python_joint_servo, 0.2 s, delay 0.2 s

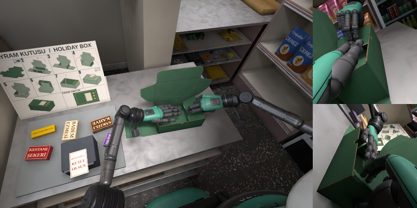R joints 29 54 -42 101 101 -41 -78, 485 -137 54, 37 27 -89, 9 94 32, 45, tips 15 16 124, 24 78 125, 6 74 125, -10 40 66, -21 39 59. L joints 38 21 -38 65 100 -71 -75, 480 26 5, -16 -45 -88, -11 89 -43, 28, tips 52 -105 74, 27 -144 97, 4 -153 102, -18 -145 98, -40 -123 85. Torso joints 283. Base. Camera 148 205 696, 54 -21 -81, -29 -95 5
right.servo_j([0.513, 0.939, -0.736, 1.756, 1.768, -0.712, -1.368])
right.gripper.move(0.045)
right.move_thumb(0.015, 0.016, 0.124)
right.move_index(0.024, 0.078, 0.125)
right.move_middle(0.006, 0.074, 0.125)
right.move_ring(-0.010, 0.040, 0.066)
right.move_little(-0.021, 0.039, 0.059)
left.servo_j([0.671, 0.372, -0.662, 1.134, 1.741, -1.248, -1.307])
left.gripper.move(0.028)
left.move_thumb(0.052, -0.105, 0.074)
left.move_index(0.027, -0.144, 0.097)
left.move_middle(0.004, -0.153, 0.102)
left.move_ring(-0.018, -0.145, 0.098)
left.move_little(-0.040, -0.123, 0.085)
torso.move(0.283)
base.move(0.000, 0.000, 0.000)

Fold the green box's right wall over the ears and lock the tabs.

right.servo_j([0.631, 0.943, -0.845, 1.796, 1.495, -0.773, -1.126])
right.gripper.move(0.033)
right.move_thumb(0.015, 0.022, 0.123)
right.move_index(0.023, 0.073, 0.125)
right.move_middle(0.006, 0.068, 0.124)
right.move_ring(-0.010, 0.041, 0.063)
right.move_little(-0.021, 0.039, 0.058)
left.servo_j([0.661, 0.345, -0.654, 1.058, 1.766, -1.263, -1.369])
left.gripper.move(0.029)
left.move_thumb(0.052, -0.104, 0.074)
left.move_index(0.027, -0.143, 0.097)
left.move_ring(-0.017, -0.144, 0.097)
left.move_little(-0.041, -0.125, 0.084)
torso.move(0.282)
